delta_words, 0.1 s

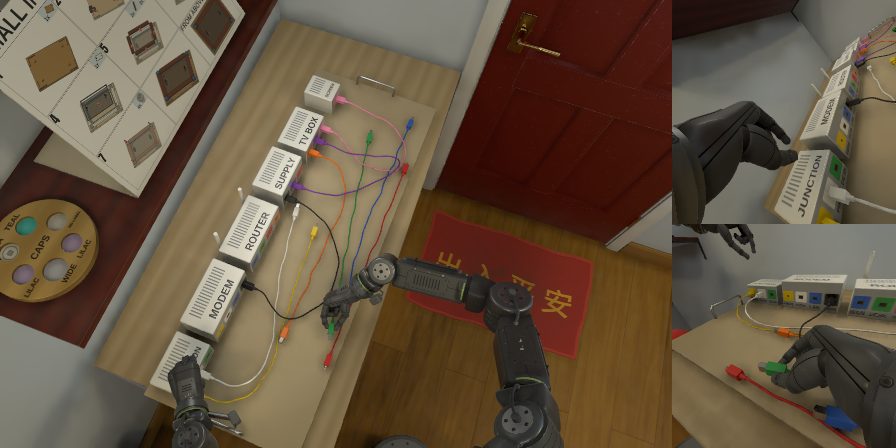R 30 1353 335, -15 70 -70, -98 0 20, 2, tips 13 30 104, 13 52 105, 5 37 54, -8 33 49, -18 33 44. L -271 1225 213, -15 88 45, 27 47 -84, 4, tips 13 -27 105, 13 -51 105, 6 -37 62, -8 -34 55, -18 -33 50. Base. Camera 1397, 3 91 41, 100 -3 0

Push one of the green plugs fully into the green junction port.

R left 2 up 18 near 12 tipnear 5 cw 4 tipright 2 close 1t501511497i502490496m500500499r500501499l500501499 L right 0 tipaway 0 open 1t500500500i500500500m500500499r500500500l500500500 B500500500
